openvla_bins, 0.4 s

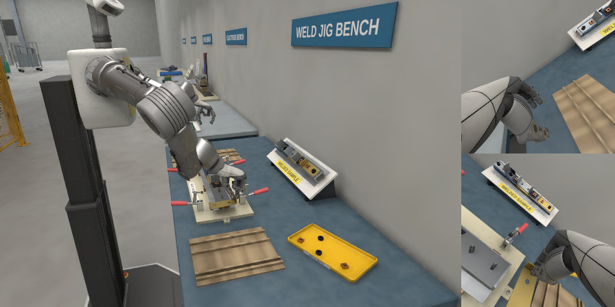R 17 159 1096, 8 93 36, 95 -19 27, 0, tips 17 44 134, 18 56 136, 7 49 67, -11 47 60. L -151 -194 1806, 3 93 36, -95 14 -28, 50, tips 13 -18 134, 26 -83 136, 7 -84 136, -11 -44 71. Base. Camera 649, -3 -93 -36

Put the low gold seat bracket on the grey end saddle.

116 106 163 127 44 96 0 128 128 128 128 128 128 128 128 128 128 128 128 128 128 128 128 128 128 122 128 128 128 128 128 128 128 128 128 128 128 128 128 128 128
